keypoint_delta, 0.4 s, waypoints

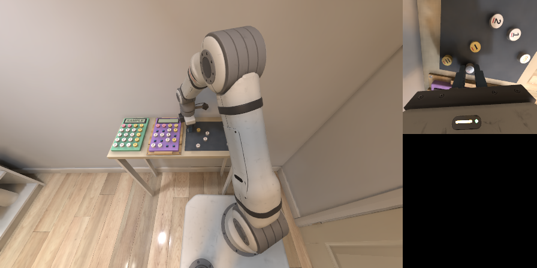R -65 606 510, 0 100 1, 30 0 -95, 19. Camera 628, 0 79 62, 100 0 0

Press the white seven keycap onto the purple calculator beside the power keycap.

R496478499501499491498499509
